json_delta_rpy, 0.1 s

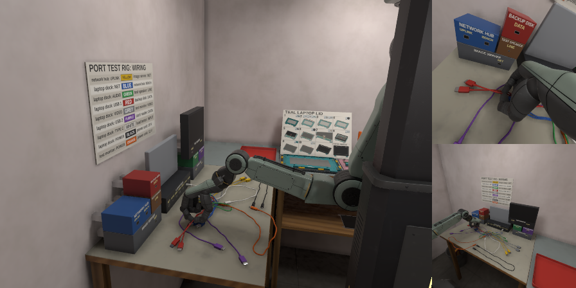R 69 585 28, -25 6 -97, 27 96 0, 0, tips 23 46 129, 25 63 131, 8 52 81, -13 48 73. Base. Camera -743 310 545, 94 23 -27, 24 -97 1

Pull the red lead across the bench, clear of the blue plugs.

{"arm": {"position": {"x": 6.6, "y": -2.2, "z": 12.8}, "rotation": {"roll": 0.3, "pitch": 0.7, "yaw": 1.8}, "middle": {"middle_x": 0.0, "middle_y": 0.0, "middle_z": -1.2}, "ring": {"ring_x": 0.0, "ring_y": 0.0, "ring_z": -1.0}}}
